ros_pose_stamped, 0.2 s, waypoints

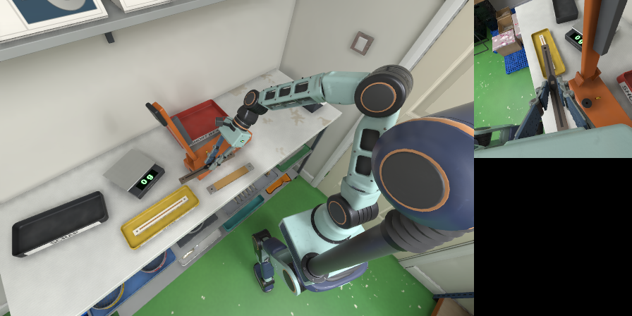R 363 357 182, -17 62 -77, 96 27 0, 21. Base. Camera -80 452 873, 52 -23 -82, -32 -95 6
pose: {position: {x: 0.3628, y: 0.3565, z: 0.1819}, orientation: {x: -0.569, y: -0.749, z: -0.206, w: 0.269}}
gripper: {position: 0.0213}
base: {forward: 0.0000, left: 0.0000, turn_left: 0.000}

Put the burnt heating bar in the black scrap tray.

pose: {position: {x: 0.3428, y: 0.4069, z: 0.1829}, orientation: {x: -0.594, y: -0.727, z: -0.220, w: 0.266}}
gripper: {position: 0.0135}
base: {forward: -0.0001, left: 0.0000, turn_left: 0.000}
